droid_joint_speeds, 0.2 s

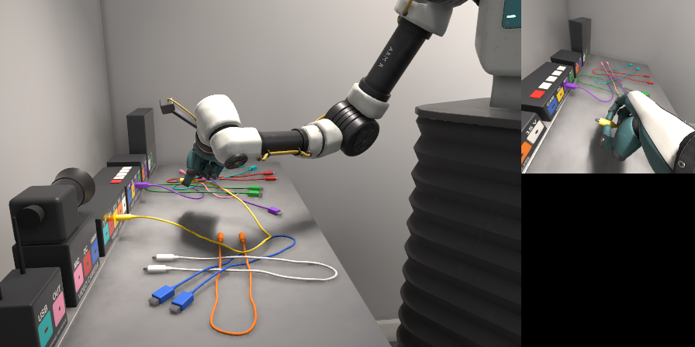R joints 5 28 91 -17 -104 136, 357 -544 860, 29 -33 -90, -70 -71 4, 1, tips 18 35 106, 20 56 108, 7 45 63, -10 43 56, -22 42 50. Torso joints 384. Base. Camera 764 272 1132, -58 -77 -26, -80 60 0

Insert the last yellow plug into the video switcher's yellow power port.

[0.09, 0.49, -0.57, 0.45, 0.61, -0.34, 1.00, 0.008, 0.013, -0.013, 0.006, -0.006, -0.009, 0.000, 0.000, 0.000, 0.000, 0.000, 0.000, 0.000, 0.000, 0.000, 0.000, 0.000, 0.000, 0.00]
